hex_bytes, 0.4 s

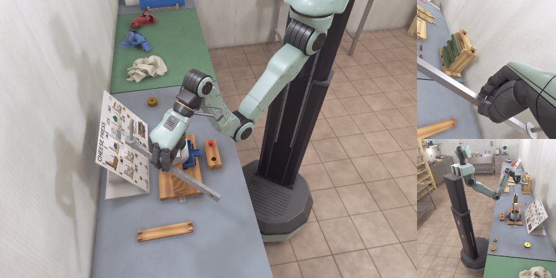R -150 725 536, -25 96 -14, -53 -25 -81, 6, tips 20 42 149, 32 67 151, 9 68 150, -13 52 67. Base. Camera 1969, -2 75 66, 100 3 0

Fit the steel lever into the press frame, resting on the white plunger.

800800800800800800FFF8008008008008008008008008008008008002EA820756
